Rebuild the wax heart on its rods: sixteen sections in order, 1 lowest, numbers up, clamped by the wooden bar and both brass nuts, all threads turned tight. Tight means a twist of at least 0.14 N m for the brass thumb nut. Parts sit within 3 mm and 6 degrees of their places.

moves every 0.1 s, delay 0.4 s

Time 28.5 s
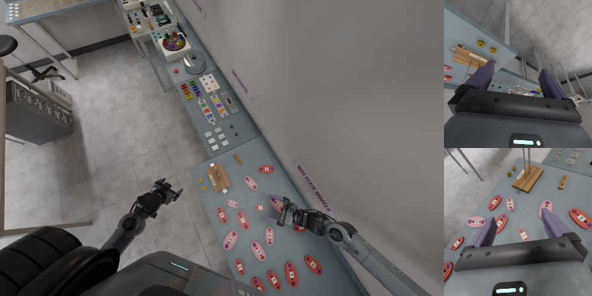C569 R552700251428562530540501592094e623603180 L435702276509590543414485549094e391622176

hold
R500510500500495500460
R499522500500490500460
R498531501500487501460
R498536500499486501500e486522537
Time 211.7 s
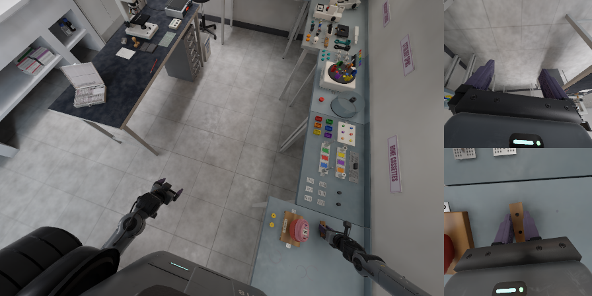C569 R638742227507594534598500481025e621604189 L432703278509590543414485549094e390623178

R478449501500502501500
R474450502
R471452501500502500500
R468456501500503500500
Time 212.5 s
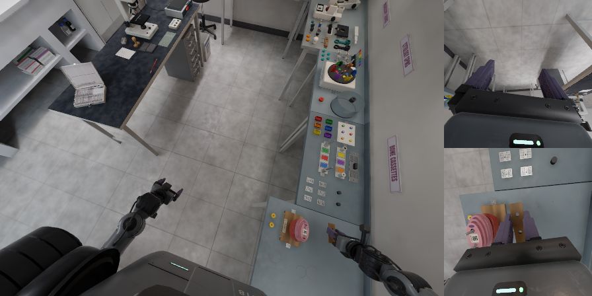C569 R622700227508594533597499477025e626572165 L433703278509590543414485549094e389623178

R468508501
R479506501500502500500
R490503500
R497501500
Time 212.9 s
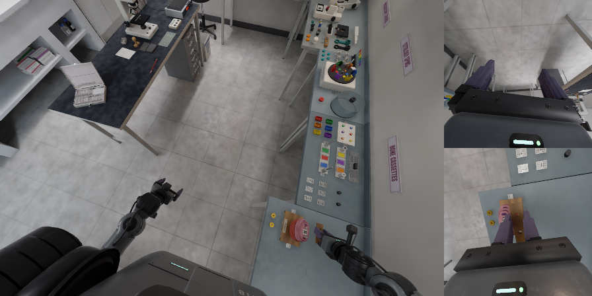C569 R602695227510594533596500471025e625570163 L433703278509590543414485549094e390623178

hold
hold
hold
R500501500
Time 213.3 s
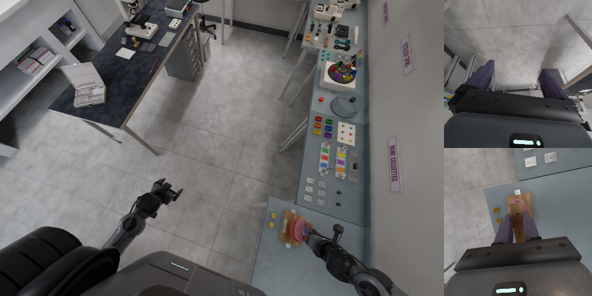C569 R595697228511594532595500469025e626575167 L433703278509590543414485549094e390623178

R500503500
R500504500
R500504500
R501505500
R501505500
R500505500
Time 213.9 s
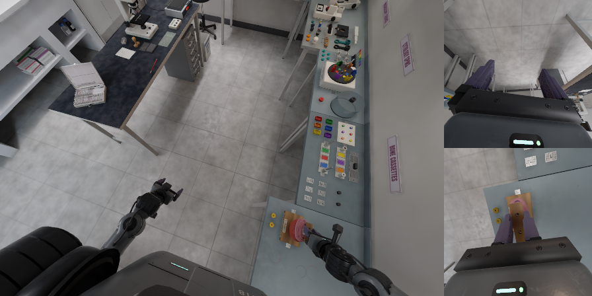C569 R595698228511594532595500469025e627576168 L433703278509590543414485549094e390623178

R499505500
R500504500
R501504500
R501505500
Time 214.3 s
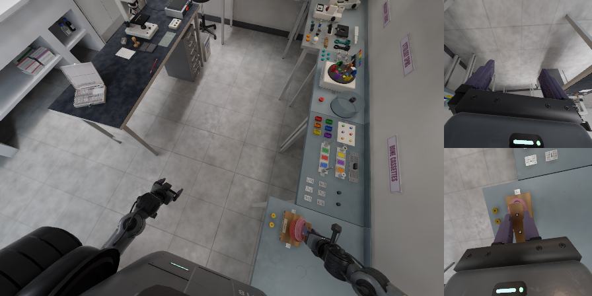C569 R595700228511594532595500469025e627577169 L433703278509590543414485549094e390623178

R500504500
R499502500
hold
hold
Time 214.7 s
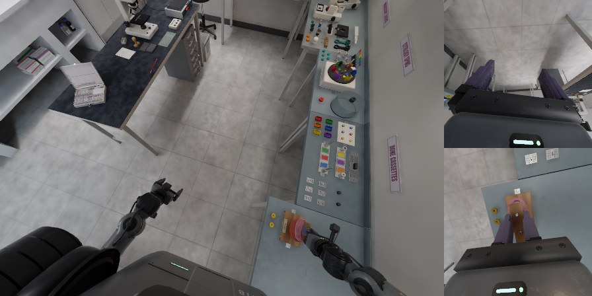C569 R595702228511594532595500469025e627578170 L433703278509590543414485549094e390623178

hold
R500502500
R500503500
R500503500
R501502500500500500514
hold
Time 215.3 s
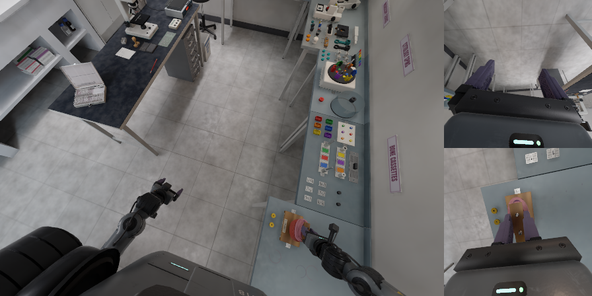C569 R595703228511594532595500469025e627579171 L433703278509590543414485549094e390623178

hold
hold
hold
hold
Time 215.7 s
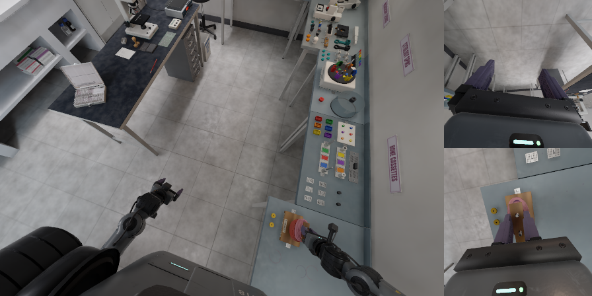C569 R595704228511594532595500469025e627580171 L433703278509590543414485549094e390623178

hold
hold
R497491495500500500503
R494479490499499500500
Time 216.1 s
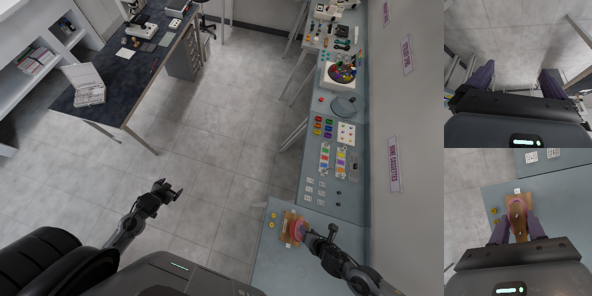C569 R595704228511594532595500469039e627580171 L433703278509590543414485549094e390623178

R488468492497496501500
R480465501494493502500
R471485515489490503500
R468512525486487503500e508532558
R472534526488488502500
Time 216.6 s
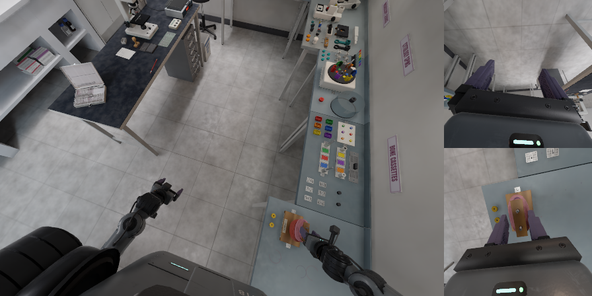C569 R594700225511594532595500469042e627577168 L433703278509590543414485549094e390623178

R480546520490491501500
R481554513491493501500
R483554514493493501500
R486550512494494500500
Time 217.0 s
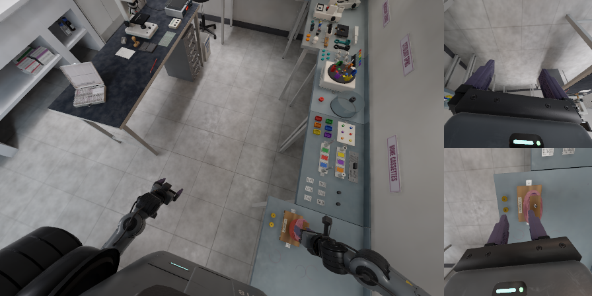C569 R582694230503598519599500483042e628579177 L433703278509590543414485549094e389623178

R489544509495495500500
R492533507496496500500
R495521505
R498510502499499500500
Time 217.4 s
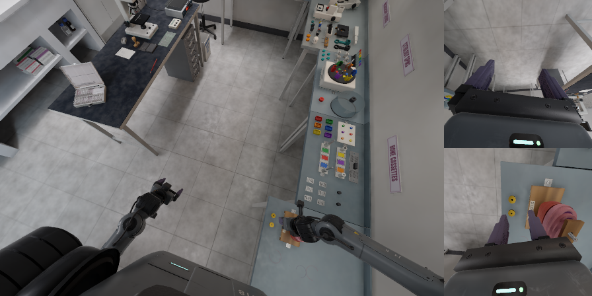C569 R574716238500600506600500496042e623597202 L433703278509590543414485548094e390623178

R500503500
hold
hold
R500509500
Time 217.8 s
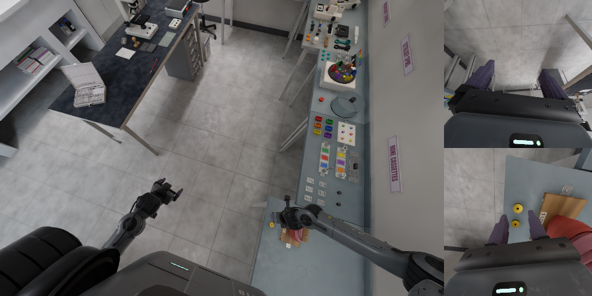C569 R570731241500600500600500501042e616607212 L433702278509590543414485548094e390623178

R500519500e492509507
R499524500
R500524501501500500460
R500521500500500500460
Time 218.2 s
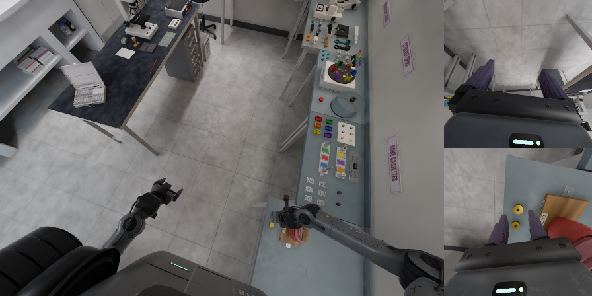C569 R570733241500600500600500502042e615608213 L433703278509590543414485549094e389623178

R500515499500500500460
R500507501
R500502500500500500465
hold
